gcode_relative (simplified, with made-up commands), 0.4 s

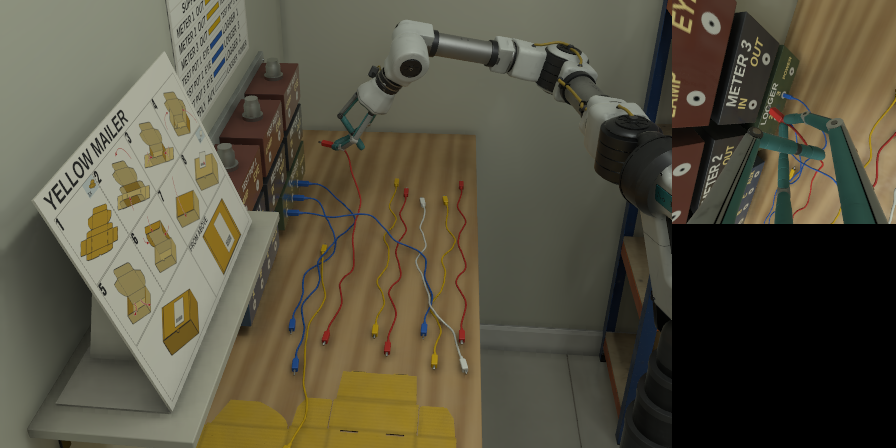R 482 -720 183, 49 -37 -79, -64 47 -61, 33, tips 0 53 154, 5 3 198, -8 4 199. Base. Camera 891 945 1038, -20 -82 -53, -97 25 -3

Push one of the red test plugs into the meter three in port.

G91 G1 X25.2 Y-10.2 Z-10.1 A0.0 B0.0 C9.7 S34.1
